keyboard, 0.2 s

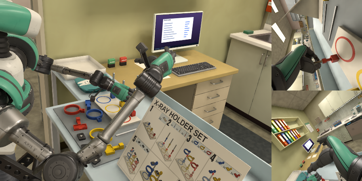R 84 323 924, -32 16 93, 89 -28 36, 96, tips 15 -12 123, 21 106 124, 4 106 125, -13 107 122, -28 104 102. L 39 686 1231, 71 55 44, -56 6 83, 1, tips 15 -35 124, 17 -57 126, 7 -45 63, -10 -43 56, -22 -42 50. Base. Camera 1614, 3 45 89, 100 -8 0

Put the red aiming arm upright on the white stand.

L> a12 r6 s7 z3 thumb 1 3 0 index 0 -3 0
